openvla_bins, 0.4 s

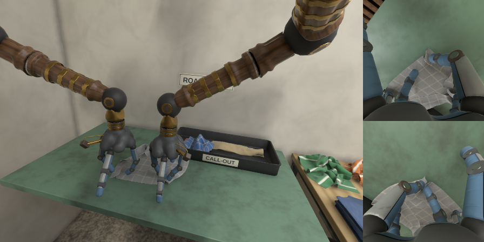R -56 211 693, -6 93 36, -99 -11 11, 0, tips 0 -8 179, 115 0 177, -1 11 180, -115 0 177. L -242 190 710, -6 93 36, -99 -10 9, 44, tips 0 32 179, 145 0 158, 0 -32 179, -146 0 157. Base. Camera 485, 6 -93 -36

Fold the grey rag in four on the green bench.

128 128 128 128 128 128 0 128 128 128 128 128 128 128 128 128 128 128 128 124 132 132 127 134 130 44 128 126 128 128 128 128 128 132 127 128 128 128 128 128 128
